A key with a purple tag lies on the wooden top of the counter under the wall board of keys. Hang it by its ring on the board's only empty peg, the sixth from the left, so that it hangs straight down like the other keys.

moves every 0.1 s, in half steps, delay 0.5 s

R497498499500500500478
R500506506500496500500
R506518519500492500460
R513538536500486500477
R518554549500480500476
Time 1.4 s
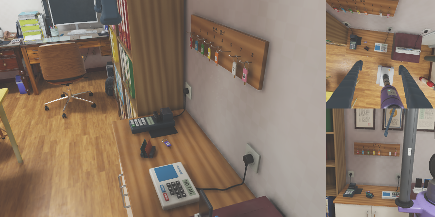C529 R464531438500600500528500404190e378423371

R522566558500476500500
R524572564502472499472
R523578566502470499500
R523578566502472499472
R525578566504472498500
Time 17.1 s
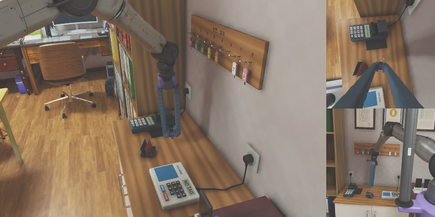C529 R507677519507599515600493498019e438505440

R513434479516526487500
R510442483514520488500
R510450487513518488500
R509456490511516491500
R508462488512512493500
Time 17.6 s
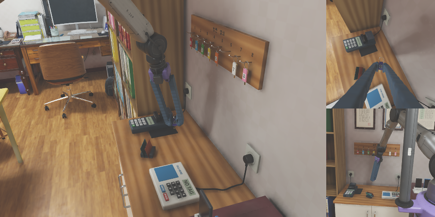C529 R510660515521593529595486473019e432485430

R510466487510512492500
R510466487510512492500
R511462485510514492500
R513448479516518487500
R516434476524522484500
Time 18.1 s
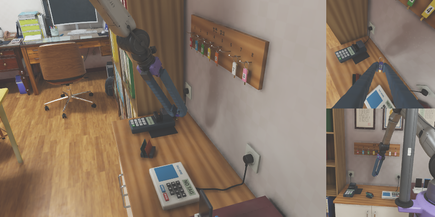C529 R514645511537585537586482453019e425471424

R518426475527522480500
R521426476525522481500
R522428476524524479500
R525424477523522478500
R525424477522522476500
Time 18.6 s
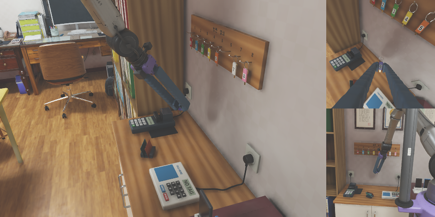C529 R517635507549577541578482441019e421465420

R525426477522522476500
R525428477524520473500
R526428479523520471500
R528428480522520469500
R529430482520518470500
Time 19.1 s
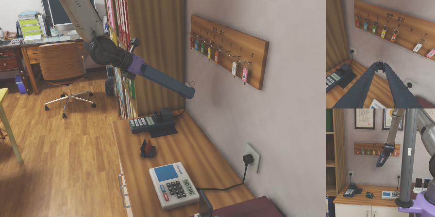C529 R523616501569556545562486423019e416459418

R530432483519518468500
R531438485519516468500
R527450493518514471500
R524464496514512477500
R519474499512508482500
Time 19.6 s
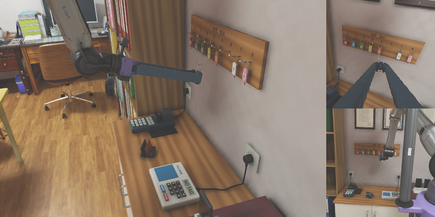C529 R531597495586530541545492411019e415463424

R512482502507504486500
R505492502503502492500
hold
hold
hold
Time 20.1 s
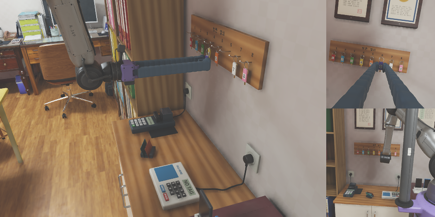C529 R539583491595503531531498405019e419475434

R513500505
R531504511
R538506515501500502500
R536504513501498502500
R530500509
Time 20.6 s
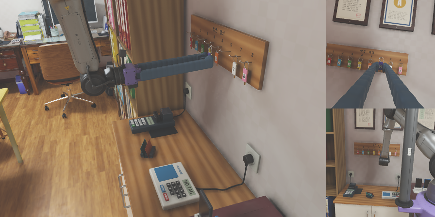C529 R541581492596496529529499404019e421481438

R526500506
R524504505
R520504507
R518504506
R517506504
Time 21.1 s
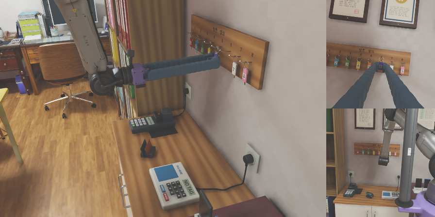C529 R548583495596496529529500404019e424484437

R512508504
R508508503
R504504500
R500502500
hold
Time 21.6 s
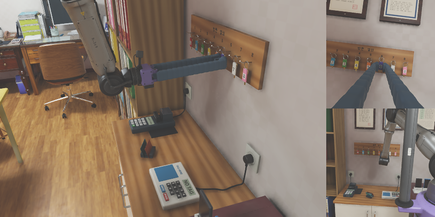C529 R555584497596496529529500404019e428487436

R497498499
hold
hold
R497496499502500499517
hold
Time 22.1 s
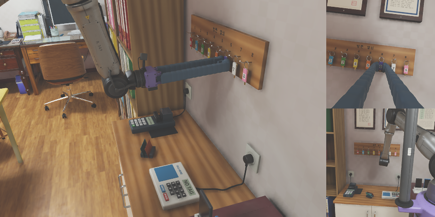C529 R558587497595496530530500404019e430489437

R498496501500500500500
hold
R496496500
R488496496
R477496492
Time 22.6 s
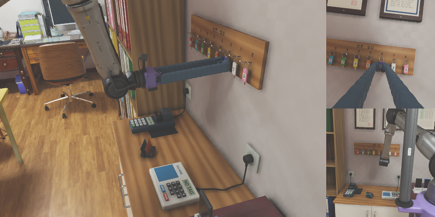C529 R557587497595496530530501404035e430490437

R462496487
R448498484
R433498480
R428500478
R429498479
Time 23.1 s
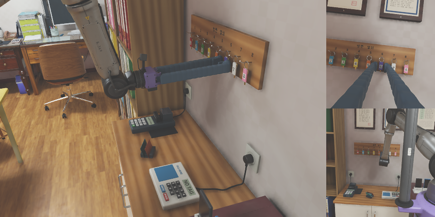C529 R556587497595496530530500405036e429489437

R436498481
R451498486
R466498490
R482498494
hold
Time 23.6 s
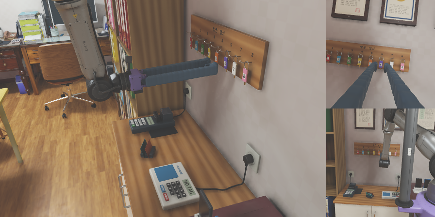C529 R543588493595497530530500405036e424486439

hold
R497496499
hold
hold
hold
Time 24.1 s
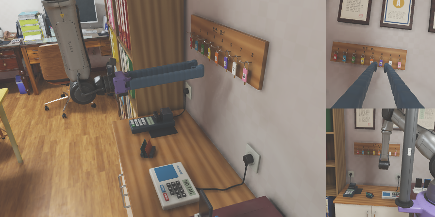C529 R531588489595497530530500405036e419485442

hold
hold
hold
hold
hold
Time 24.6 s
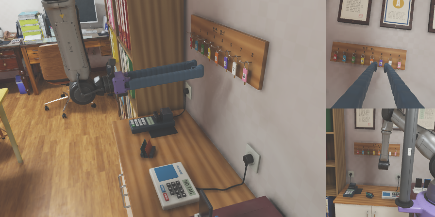C529 R531588489595496530530500404036e419485443

hold
hold
hold
hold
hold
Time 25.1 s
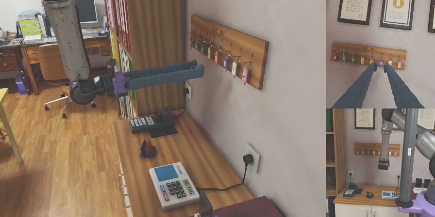C529 R531588489595496530530500404036e419485443

done
